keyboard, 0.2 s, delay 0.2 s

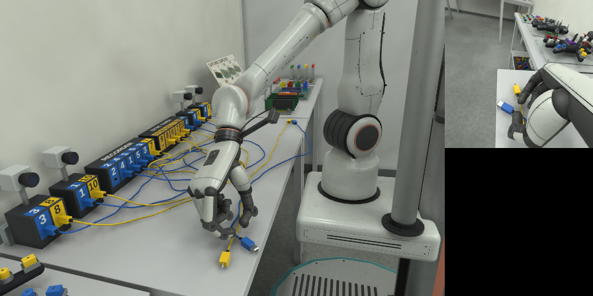R 1 407 559, 27 93 -25, -71 1 -71, 7, tips 24 46 154, 25 88 157, 9 61 105, -14 57 94, -30 55 85. Base. Camera 429, -3 36 93, 100 8 0

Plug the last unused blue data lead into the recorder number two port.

> d3 f10 s3 x1
